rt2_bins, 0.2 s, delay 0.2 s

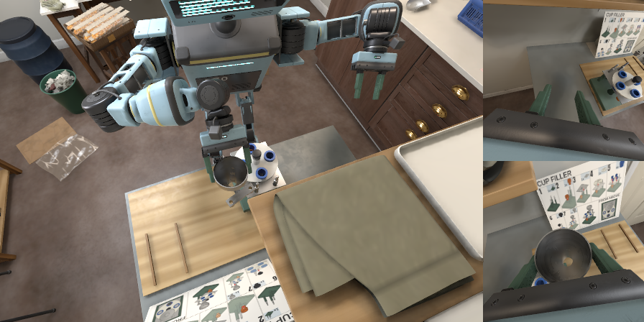R 585 -57 329, 69 6 -72, 9 -100 0, 91. L 398 404 344, 72 -19 -67, -27 -96 -1, 46. Base. Camera 849 -69 900, -46 7 -89, 17 99 0

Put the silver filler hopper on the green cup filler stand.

0 113 154 130 127 129 110 70 128 128 128 128 128 128 148 128 128 128
